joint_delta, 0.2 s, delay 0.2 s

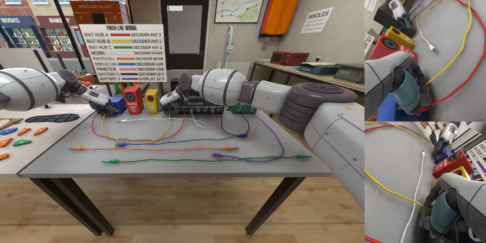R joints 128 20 -94 69 104 -47 -44, 936 78 24, 30 -2 -95, 13 99 3, 0, tips 25 45 133, 28 65 134, 9 55 80. L joints 133 49 -104 51 135 -68 -97, 936 474 24, 30 6 -95, -13 99 2, 0, tips 26 -47 132, 28 -68 134, 9 -54 80. Torso joints 279. Base. Head 0 33. Camera 262 -1 399, 84 0 -54, 0 -100 0

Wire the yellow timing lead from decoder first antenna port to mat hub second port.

R505501492499506505501500t502518490i503486491m500501499 L498500503497502498500500t501485492i502515492m500498499 B501500500
